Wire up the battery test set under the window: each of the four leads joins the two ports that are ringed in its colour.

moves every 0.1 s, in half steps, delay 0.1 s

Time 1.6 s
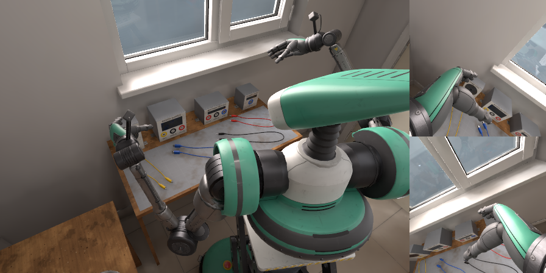C546 R573623490418556486495518598096t515488623i521606624m504606625r487607622l472604602e655645418 L442643403528545585595496471096t515512623i521394624m504394625r487393622l472396602e486695328

hold
R500508500 L500506500e500506502
R500524502e516510502 L500522502e501522508
R499544504498500500500e523522505 L500540502498500500500e500540512
R501554504e523534507 L499550504e502550514
R501552504e519540507 L497550504e503552521
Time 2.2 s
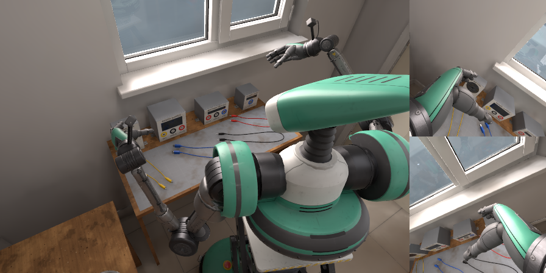C546 R573631490418556485495519598096t515488623i521606624m504606625r487607622l472604602e658648419 L442649403528546584596495471096t515512623i521394624m504394625r487393622l472396602e487699330

R500540500e517538508 L497548504e501550518
R501526496e512536512 L499542504498500500500e490544513
R501506492502500500500e509522511 L500526502e483530506
R501494494e505504505 Le488510502
hold
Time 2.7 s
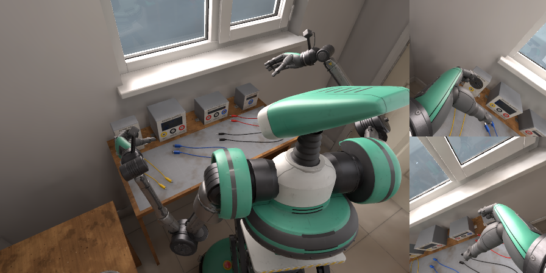C546 R573639490418556486495518598096t515488623i521606624m504606625r487607622l472604602e662658421 L441660404528547584596495471096t515512623i521394624m504394625r487393622l472396602e486711333

R500498498 L500500498
hold
hold
B500500504
B500501515
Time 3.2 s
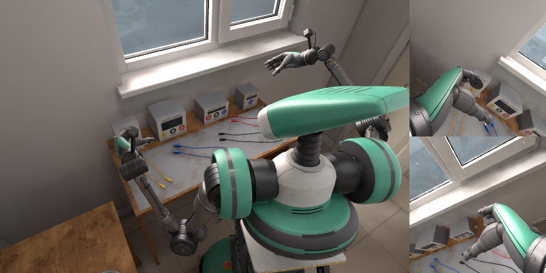C546 R573638490418556486495518598096t515488623i521606624m504606625r487607622l472604602e662657421 L441660404528547584596495471096t515512623i521394624m504394625r487393622l472396602e486711333

B499503529
B499504541
B499505552
B498505562
B498506569
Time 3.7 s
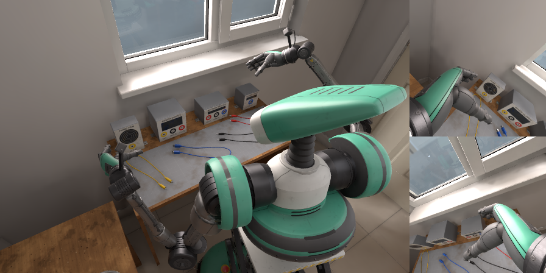C546 R545638487422556472479518596096t515488623i521606624m504606625r487607622l472604602e644657434 L429660380514547587599495487096t515512623i521394624m504394625r487393622l472396602e485711318

B498506573
B498507575
B497507575
B498506572
B498505566
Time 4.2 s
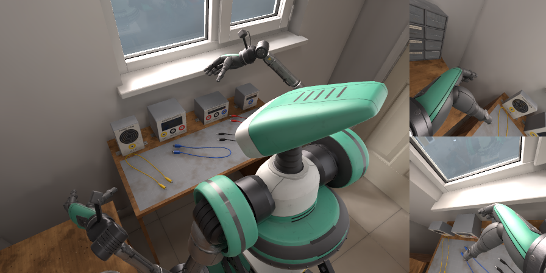C546 R500638472433556452453518587096t515488623i521606624m504606625r487607622l472604602e610657448 L419660338489547588599495515096t515512623i521394624m504394625r487393622l472396602e489711293

B498505558
B499504547
B499503536
B499502523
hold
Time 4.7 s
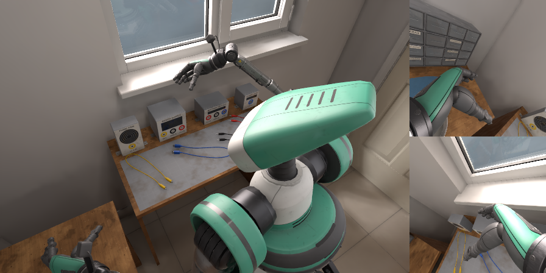C546 R478638458441556442440518578096t515488623i521606624m504606625r487607622l472604602e591657452 L418660313476547585595495530096t515512623i521394624m504394625r487393622l472396602e494711281

hold
hold
hold
hold
hold
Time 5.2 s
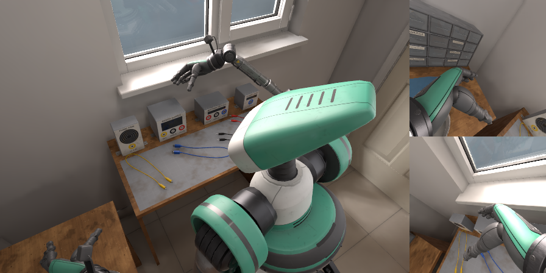C546 R477638458441556442440518578096t515488623i521606624m504606625r487607622l472604602e589657452 L419660312475547585595495531096t515512623i521394624m504394625r487393622l472396602e495711279

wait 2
Rm500499500
Ri498500500m500485500r500492501l500499501
Ri496500500m500453485r500462496l502480507
Ri495500500m501446465r502438471l505448498
Rm502461454r502449450l507439471
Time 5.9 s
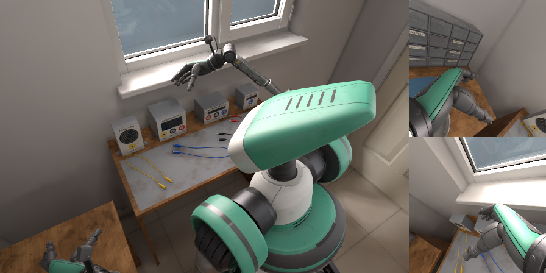C546 R477638458441556442440518578085t515488623i518605624m504570617r487578621l473590608e589657452 L418660312475547585595495531096t515512623i521394624m504394625r487393622l472396602e495711279

Ri498500500m502484466r503476452l505461452
Rm501495484l502488465
Rl500501484
Rr500500498
R506506499t500505501i500495501m500500499l500501497
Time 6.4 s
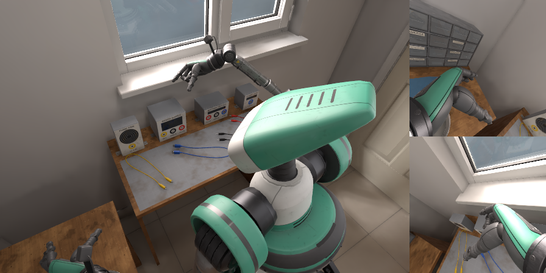C546 R477638458441556442440518578072t515488623i515605624m506543575r490540567l479539562e589657452 L418660312475547585595495531096t515512623i521394624m504394625r487393622l472396602e495711279

R514518498t500511502i500489502
R527532498502502498500t500512501i500488501
R537544497505506495500t500511499i500487494
R543550498507508493500t500510494i500489490
R545552496507510491500t500511487i501489483
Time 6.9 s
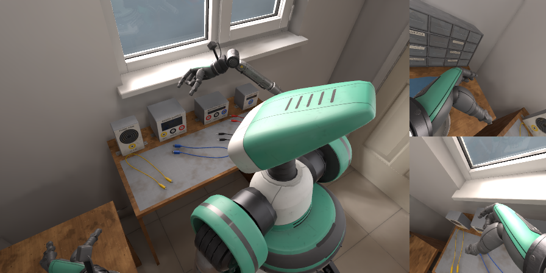C546 R483646457441559445443518580047t515503624i515587622m506543574r490540566l478539560e600660451 L418660312475547585595495531096t515512623i521394624m504394625r487393622l472396602e495711279

R545552496508512489500t501511484i501490488
R543552496510514487500t501509488i501490493
R543552494510512487500t501511494i501490499
R543552494510512487500t500510498i501488500
R543552496510512487500t501511499i501495500
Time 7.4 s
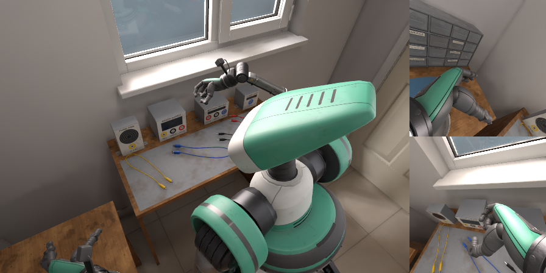C546 R494660457441568456453516587024t517519607i517572608m506543574r490540566l478539560e611661449 L418660312475547585595495531096t515512623i521394624m504394625r487393622l472396602e495711279

R543552496510512487500i501495500
R541552496508512489500i500497500
R541552496508512489500t500501500i500497499
R543554496510512487500t500507496i502488494m500500498r500501498l501500498
R543554496510514487500t500501500i500499500m500501500r500501500l501500500
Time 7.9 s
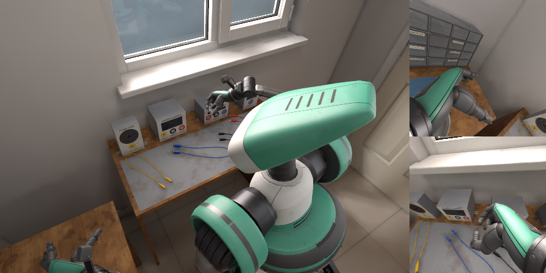C546 R506674456444577469466513593008t518530606i518563608m506543574r490540566l478539560e623659445 L418660312475547585595495531096t515512623i521394624m504394625r487393622l472396602e495711279

R543552496510514489500t500504499i500496499m500501500r500500499l501500500
R541552494510512489500t500498502i499505503m500500501r500500501l500500501
R541552494510512487500
R541552496508512487500
R541554498508512487500
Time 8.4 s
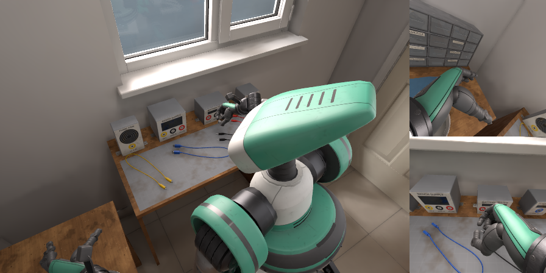C546 R517689455450585483479507597005t518533606i518561608m506544574r490540566l479539560e632656441 L419660312475547585595495531096t515512623i521394624m504394625r487393622l472396602e495711279

R539556497510514487500
R533558499510512489500
R524558501509510491500
R516554504507508493500
R507548505
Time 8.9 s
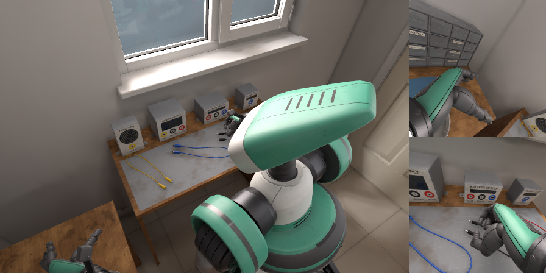C546 R527705455458590495490501600006t518532606i518562608m506544574r490540566l479539560e635657439 L419660312475547585595495531096t515512623i521394624m504394625r487393622l472396602e495711279

R501538506500502498500
R499526506
R499516504
hold
hold
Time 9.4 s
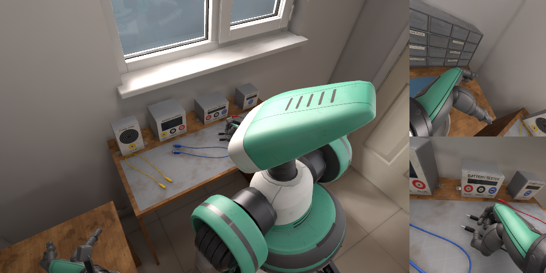C546 R527714457459591497492500600006t518532606i518562608m506544574r490540566l479539560e634661439 L418660312475547585595495531096t515512623i521394624m504394625r487393622l472396602e495711279

hold
hold
R498510500
R498520500
R498528500
R500532500500500502500
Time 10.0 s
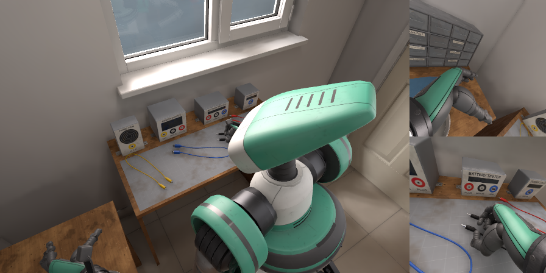C546 R527716457459591497492500600006t518532606i518562608m506544574r490540566l479539560e634662439 L419660312475547585595495531096t515512623i521394624m504394625r487393622l472396602e495711279

R500528500
R500520500
hold
R500510500
hold
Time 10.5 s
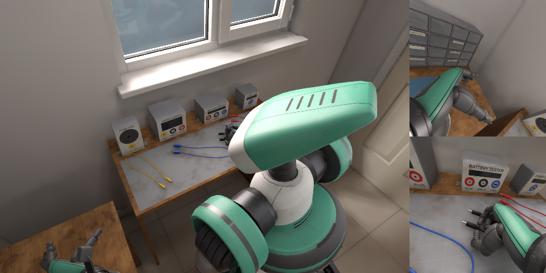C546 R527721457458591497492499600006t518532606i518562607m506544574r490540566l479539560e633664438 L419660312475547585595495531096t515512623i521394624m504394625r487393622l472396602e495711279

Ri499501501
hold
R500506500t499499501
R500502500t499502501i500498501
Rt499504501i500496501
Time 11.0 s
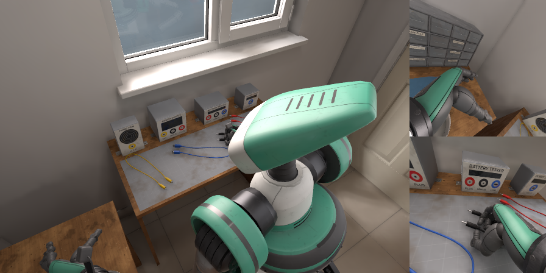C546 R527721457458591497492499600005t518532606i518562607m506544574r490540566l479539560e633664438 L419660312475547585595495531096t515512623i521394624m504394625r487393622l472396602e495711279

Ri501495500
Rt500503500i501495500
Rt500502500i501495500
Rt500502500i500495500
Rt500499499i500498499
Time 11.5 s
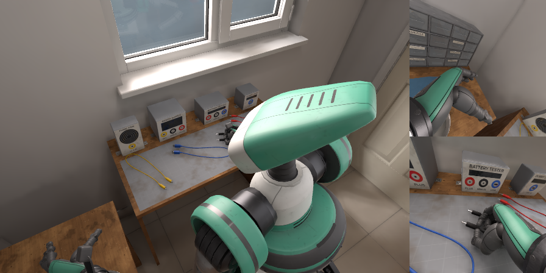C546 R527721457458591497492500600000t518536606i519556608m506543574r490540566l479539560e633664439 L419660312475547585595495531096t515512623i521394624m504394625r487393622l472396602e495711279

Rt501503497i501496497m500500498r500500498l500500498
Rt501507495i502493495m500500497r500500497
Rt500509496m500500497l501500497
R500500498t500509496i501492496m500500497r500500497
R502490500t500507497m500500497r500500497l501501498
